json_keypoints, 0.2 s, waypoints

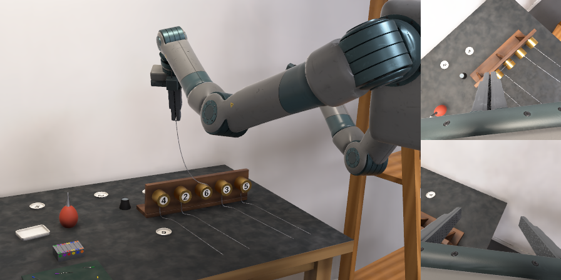R 735 -444 1073, 77 -4 -64, -5 -100 0, 128. L 793 -33 1135, 21 -33 -92, -84 -54 1, 3. Camera -353 1260 1572, 59 -76 -28, -78 -62 4
{"right": {"points": [642.7, -439.1, 1150.1, 738.3, -370.0, 1072.8, 730.8, -517.8, 1073.2]}, "left": {"points": [768.4, 7.2, 1245.3, 783.8, -39.1, 1135.1, 803.0, -26.7, 1134.9]}}

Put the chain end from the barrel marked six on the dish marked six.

{"right": {"points": [642.8, -439.4, 1149.9, 738.4, -370.3, 1072.6, 730.9, -518.1, 1072.9]}, "left": {"points": [764.6, 0.7, 1207.0, 781.7, -44.5, 1096.7, 798.6, -33.6, 1096.7]}}
